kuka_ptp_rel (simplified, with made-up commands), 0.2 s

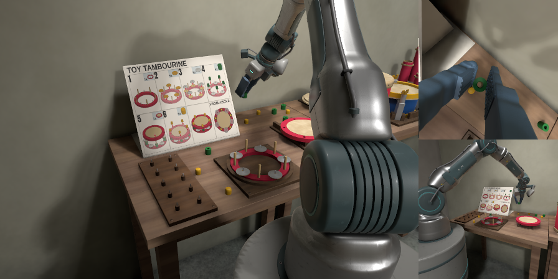R joints 18 44 81 41 39 97, 760 -129 118, 47 28 -83, 58 -81 6, 18. Torso joints 45. Camera -230 273 491, 85 -23 -48, -27 -96 -1

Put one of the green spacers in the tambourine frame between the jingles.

PTP_REL {A1 0.78, A2 -2.37, A3 3.36, A4 1.43, A5 4.19, A6 -8.97}
GRIP(12.7)
